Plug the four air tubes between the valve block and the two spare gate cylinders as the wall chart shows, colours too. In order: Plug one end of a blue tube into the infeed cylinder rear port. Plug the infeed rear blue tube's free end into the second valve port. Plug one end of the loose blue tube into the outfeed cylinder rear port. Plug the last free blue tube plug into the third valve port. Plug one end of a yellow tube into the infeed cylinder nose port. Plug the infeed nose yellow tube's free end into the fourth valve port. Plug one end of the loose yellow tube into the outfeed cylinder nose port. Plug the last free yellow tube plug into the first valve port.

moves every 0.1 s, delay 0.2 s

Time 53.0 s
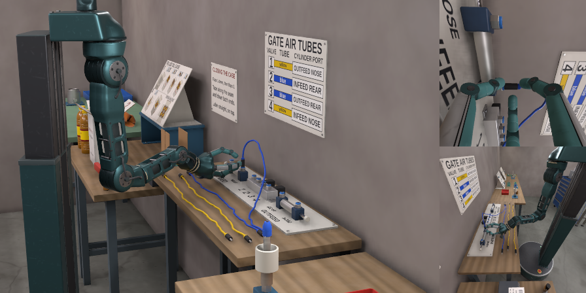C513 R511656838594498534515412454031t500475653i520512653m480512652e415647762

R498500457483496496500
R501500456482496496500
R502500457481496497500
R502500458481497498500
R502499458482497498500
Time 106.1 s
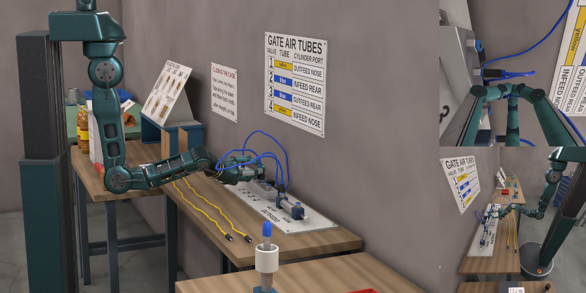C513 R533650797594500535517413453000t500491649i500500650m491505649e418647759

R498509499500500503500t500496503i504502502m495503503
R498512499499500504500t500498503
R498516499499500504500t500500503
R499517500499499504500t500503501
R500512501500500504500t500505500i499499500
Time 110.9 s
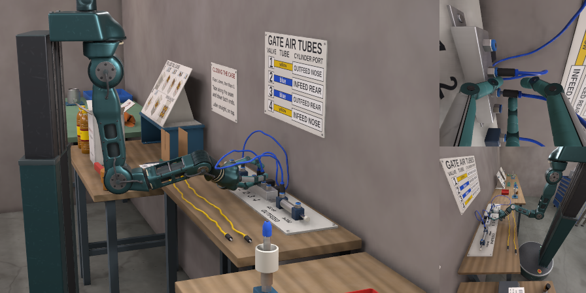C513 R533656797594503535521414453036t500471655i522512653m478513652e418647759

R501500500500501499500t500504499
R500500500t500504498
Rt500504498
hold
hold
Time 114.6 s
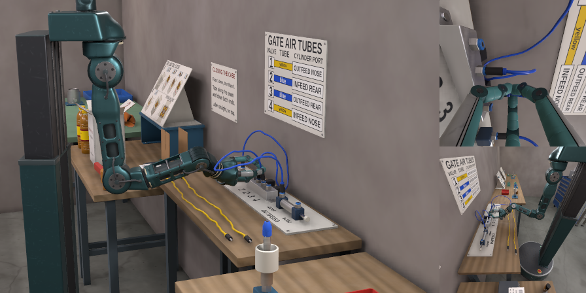C513 R532651796594500534517413453000t500492649i502501649m487508650e417647759

R500517501499500505500
R500520501m543475451
R500523500499500506500
R500525500
R501527500499500507500
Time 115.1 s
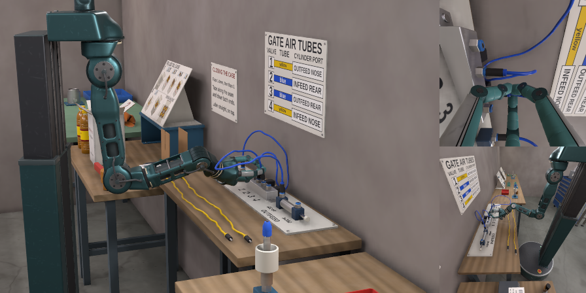C513 R533651797594501535518413453000t500492649i502501649m487508650e418647759

R501529500499499507500
R501530500499499508500
hold
R500530500
hold
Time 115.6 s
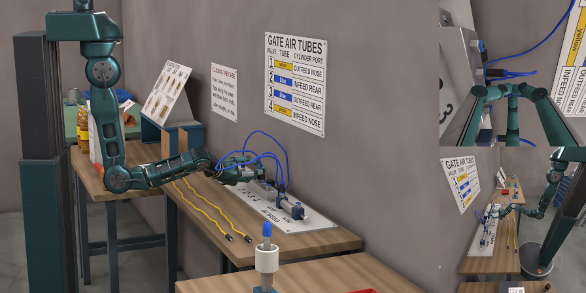C513 R533651797594501535519413454000t500492649i502501649m487508650e419647760

hold
hold
R499531500
hold
R499531500499500508500
R498531499
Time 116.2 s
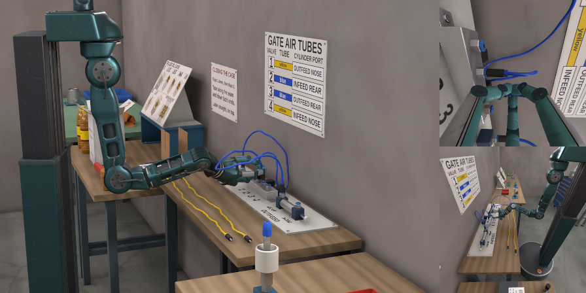C513 R533651797594501535519413454000t500492649i502501649m487508650e419647760

R497531499
R499531499
R501531499
R501531500
R500531502
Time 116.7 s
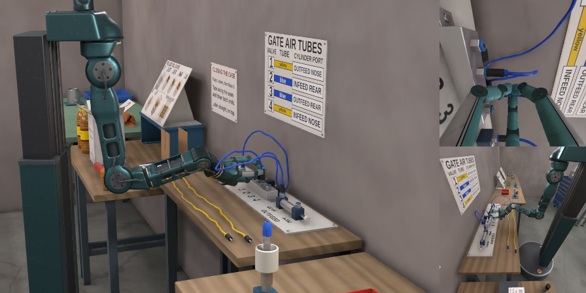C513 R533651797594502535519413454000t500492649i502501649m487508650e419647760

R499531501
R498530499
hold
hold
hold
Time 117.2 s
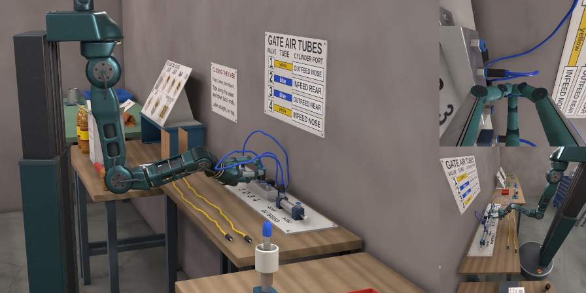C513 R533652797594503535520414454000t500492649i502501649m487508650e420647760

hold
R499517501500500502500
R501509501500500499500
R501503501500500499500
R502500501
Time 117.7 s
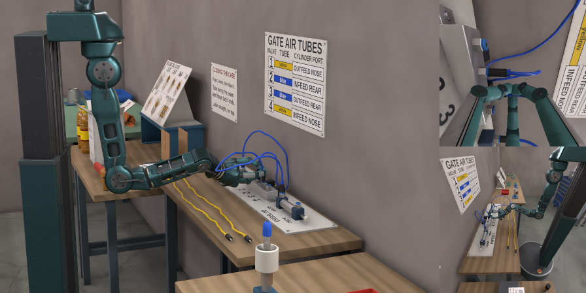C513 R534652797594501535518413453000t500492649i502501649m487508650e420647760

R501499501
R501500501
R500503500
R500506500
Rt500533472i462478452m542476455
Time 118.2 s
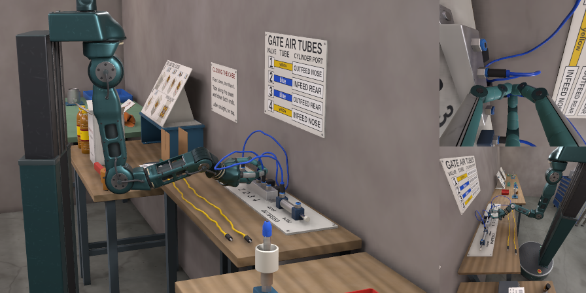C513 R534652797594502535519413454000t500492649i502501649m487507650e419647760

R501506501
R501506501t500535470i461477448m543475452
Rm543475451
hold
hold
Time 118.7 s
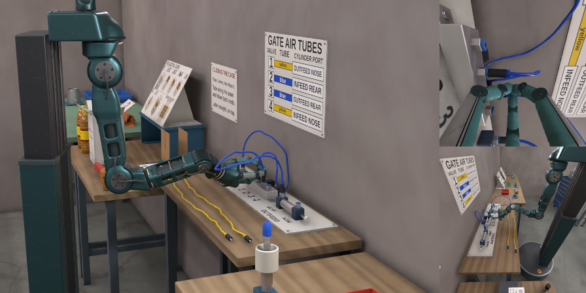C513 R534652797594500535518413453000t500492649i502501649m487507650e419647760

R501501500500500500500
hold
hold
R501501501
R500500500
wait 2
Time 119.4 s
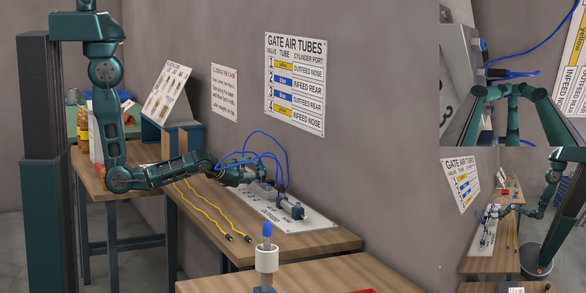C513 R534652797594500535518413453000t500492649i502501649m487507650e419647760

hold
hold
R501502500t500532473i463479453m541476456
R500504501500500501500t500518487i478487478m528484478
R500506501t500496500i504503499m505497497
Rt500487503i517510504m494504502
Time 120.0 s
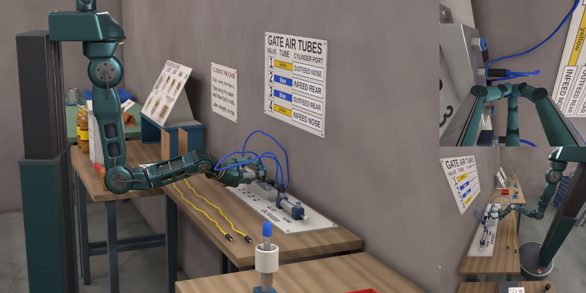C513 R534652797594500535517413453000t500492649i502501649m487507650e419647760

Rt500485504i520512504m493504503
Rt500487504i520512504m494504502
Rt500495501i508505501
Rt500501500i501501500m499500500
R498500499i497498500m501499500
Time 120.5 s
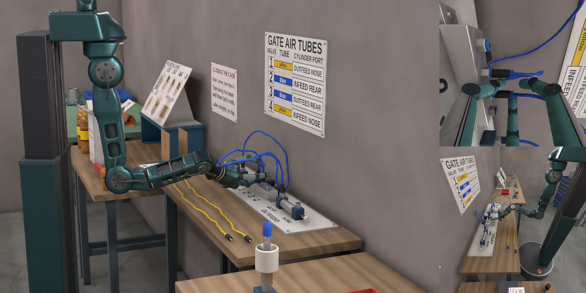C513 R534654797594501535519413454031t500476653i521512652m480512653e419647760

R497500499
R493499497
R485497494
R478497492
R476497491
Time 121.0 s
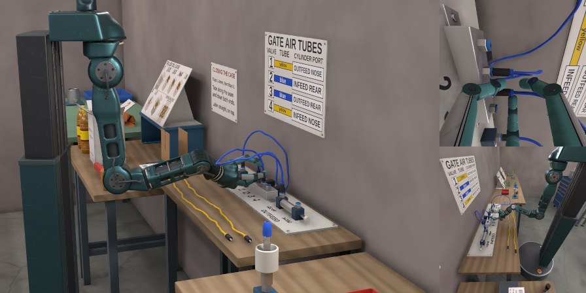C513 R532653796594502535519413454028t500478653i519511652m480511653e417647759

R482497493
R491498496
hold
hold
hold
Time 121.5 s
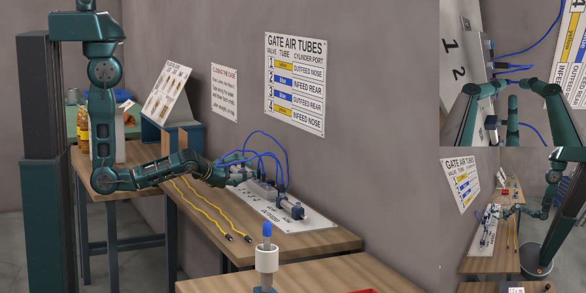C513 R523652793594501535519413454028t500478653i519511652m480511653e408647758

R500499500
R500493500e500493500
R500484500e500484500
R500476500e500478500
R500472500e501477500
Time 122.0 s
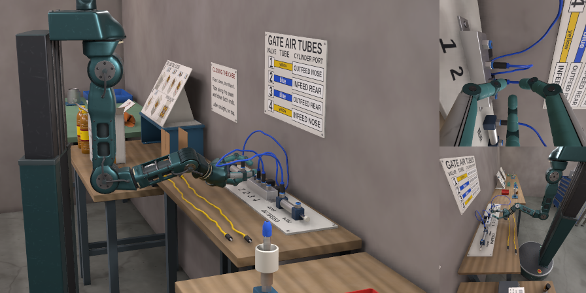C513 R523650793594501535518413453028t500478653i519511652m480511653e408647758

R500474500e501478500
R500477500e500478500
R500479500e500478500
R500480500e499478500
R500485500e499478500
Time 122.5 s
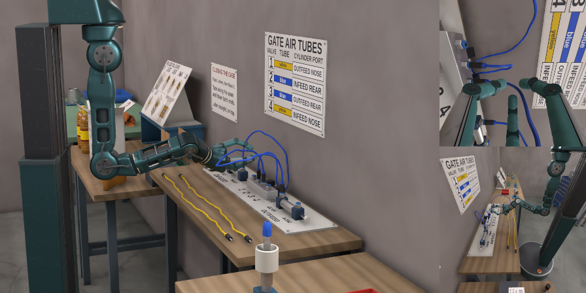C513 R523637793594501535519413453028t500478653i519511652m480511653e408635758

Re499486500
hold
hold
hold
hold
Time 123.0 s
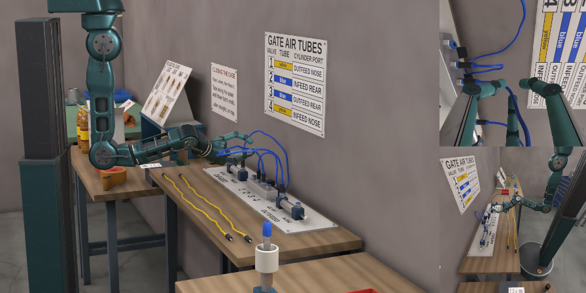C513 R523632793594501535519413454028t500478653i519511652m480511653e408627758

hold
R495501505503502503500
R489502510505504506500
R484504515507506509500
R481505517509507511500
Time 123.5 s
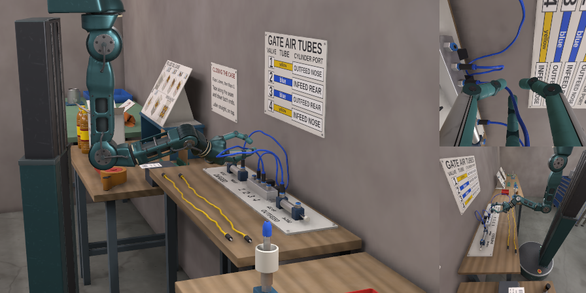C513 R522633795594503533520415451028t500478653i519511652m480511653e408627758

R478506519510507513500
R477506520511508514500m501500499
R477506520511508514500
R477507521510508514500
R477507521510508514500
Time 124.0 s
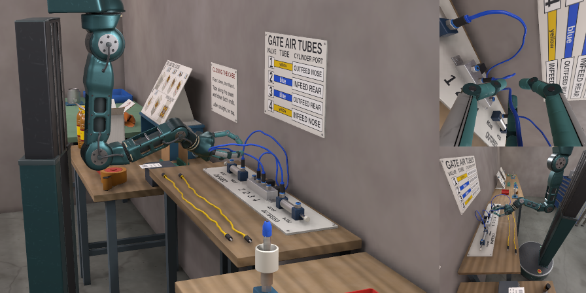C513 R512636803596519522529430435028t500478653i519511652m480512653e403627755

R477506521511508514500
R477506520511509514500
R478506520510509514500
R478506520510508514500
R478507520511508514500
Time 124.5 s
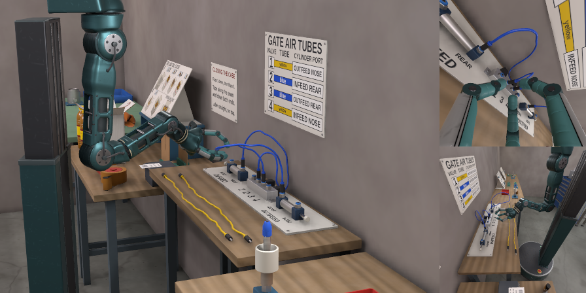C513 R500640814591538514532451419028t500478653i519511652m481511652e403627752

R477507520511508514500
R478507520510509514500
R478506520510508515500
R478507520510508515500
R478507520510508514500
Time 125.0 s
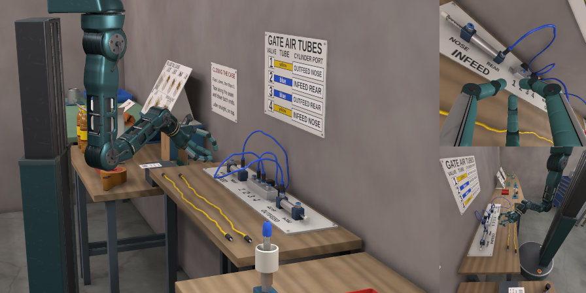C513 R489644824582557509528474408028t500478653i519511652m481511652e408627753

R478507519510508514500
R478506519510508515500
R478506519510508515500
R479507519510508515500
R479507519510508515500
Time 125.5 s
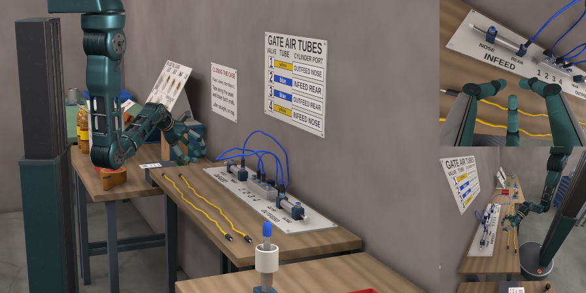C513 R477647834566574511518498402028t500478653i519511652m481511652e411627757

R478506520510508514500
R478507519510508514500
R479507519510507515500
R479507519509507515500
R481507517508507514500
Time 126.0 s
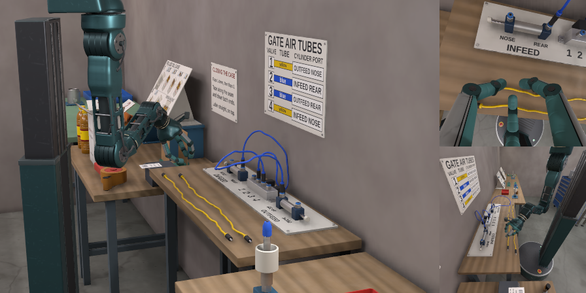C513 R466652845547586517502518402028t500478653i519511652m481511652e413627761

R483507515508506512500
R487510511506504509500
R491512507504503506500
R496509503
R499504501501500501500
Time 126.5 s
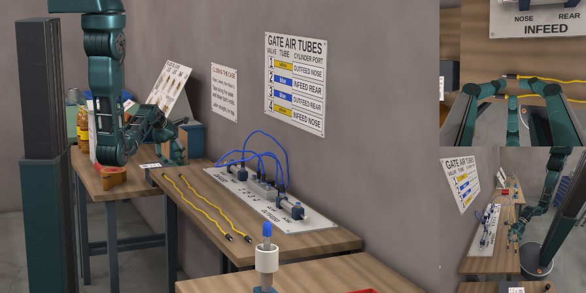C513 R457656853531592524487529405028t500478653i519511652m481511652e414627763

hold
hold
hold
hold
hold
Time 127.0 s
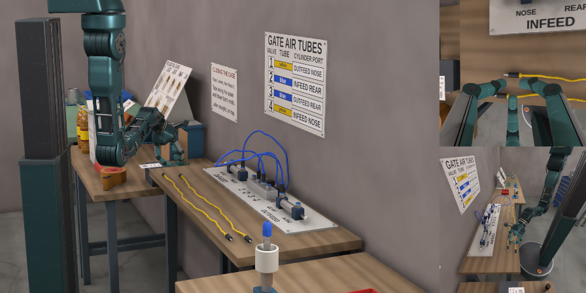C513 R456658853529592525486530406028t500478653i519511652m481511652e414627762

R501500500499500501500
R504504503496500504500
R508508506493500508500
R512512507491500511500
R514514508489500513500
